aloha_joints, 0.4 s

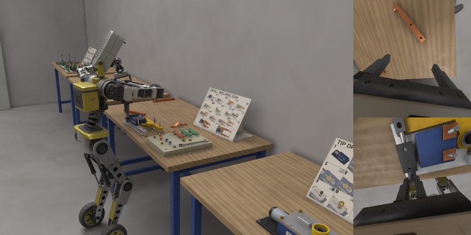R joints 82 5 -88 117 -97 95 119, 257 47 945, 1 0 -100, -12 -99 0, 16. L joints 101 78 -86 100 -80 90 -105, 434 383 1060, 19 -17 -97, -76 60 -26, 110. Torso joints 418. Base. Camera -924 -2087 1664, 58 76 -30, 79 -61 0
[1.767, 1.360, -1.505, 1.747, -1.397, 1.572, -1.833, 1.00, 1.431, 0.080, -1.536, 2.046, -1.691, 1.660, 2.076, 0.15, 0.418, 0.000, 0.000, 0.000]

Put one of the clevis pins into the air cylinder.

[1.767, 1.360, -1.505, 1.747, -1.397, 1.572, -1.833, 1.00, 1.408, 0.082, -1.568, 2.042, -1.728, 1.639, 2.072, 0.00, 0.419, 0.000, 0.000, 0.000]
